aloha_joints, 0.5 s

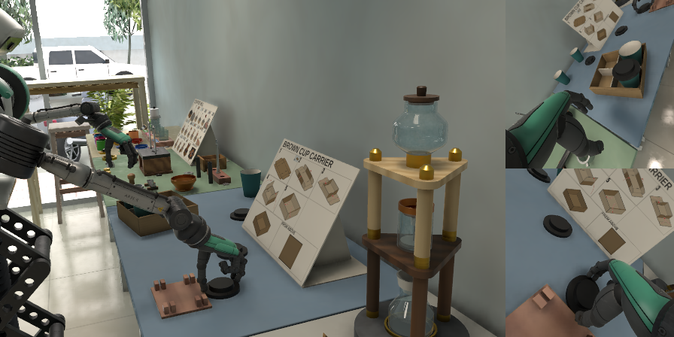R joints 82 73 -109 82 101 -22 -14, 523 -433 23, 0 0 -100, 97 26 0, 69, tips 15 4 124, 24 89 125, 7 89 125, -10 40 66, -22 39 59. L joints -27 64 28 127 76 -61 -12, 388 319 151, -1 -1 -100, -84 55 0, 62, tips 15 -8 125, 24 -85 125, 7 -85 125, -10 -40 66, -22 -39 59. Torso joints 268. Base. Camera 251 -1436 557, 33 91 -25, 94 -35 -4
[-0.472, 1.119, 0.487, 2.221, 1.326, -1.067, -0.209, 0.65, 0.015, -0.008, 0.125, 0.024, -0.085, 0.125, 0.007, -0.085, 0.125, -0.010, -0.040, 0.066, -0.022, -0.039, 0.059, 1.435, 1.270, -1.900, 1.423, 1.759, -0.377, -0.243, 0.72, 0.015, 0.004, 0.124, 0.024, 0.089, 0.125, 0.007, 0.089, 0.125, -0.010, 0.040, 0.066, -0.022, 0.039, 0.059, 0.268, 0.000, 0.000, 0.000]

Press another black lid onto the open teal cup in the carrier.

[-0.472, 1.119, 0.488, 2.221, 1.326, -1.067, -0.209, 0.65, 0.015, -0.008, 0.125, 0.024, -0.086, 0.125, 0.007, -0.085, 0.125, -0.010, -0.040, 0.066, -0.021, -0.039, 0.059, 1.435, 1.269, -1.899, 1.422, 1.761, -0.377, -0.245, 0.54, 0.015, 0.015, 0.124, 0.024, 0.079, 0.125, 0.006, 0.080, 0.125, -0.010, 0.040, 0.066, -0.021, 0.039, 0.059, 0.268, 0.000, 0.000, 0.000]
